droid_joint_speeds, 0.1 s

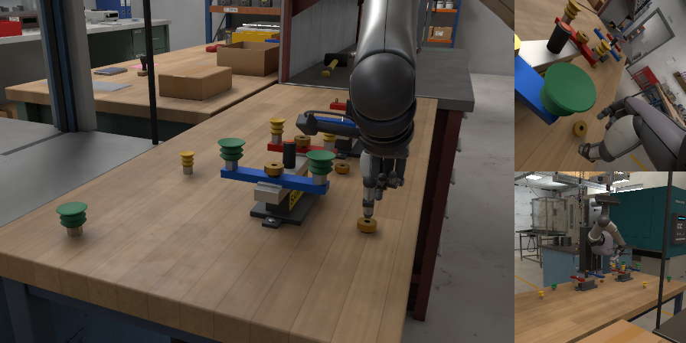R joints 131 30 42 140 106 85 9, 290 -156 930, 0 0 -100, -19 -98 0, 31, tips 13 9 104, 13 69 105, 5 36 62, -8 34 55. Torso joints 774. Base. Camera 288 456 1204, 25 -90 -37, -96 -27 2

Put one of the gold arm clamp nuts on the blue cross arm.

[-0.12, -0.03, -0.12, -0.08, -0.17, -0.09, 0.00, 0.72, 0.000, 0.103, -0.009, 0.000, -0.095, -0.011, -0.010, 0.000, -0.012, 0.000, 0.000, -0.021, 0.000, 0.000, 0.000, 0.00]
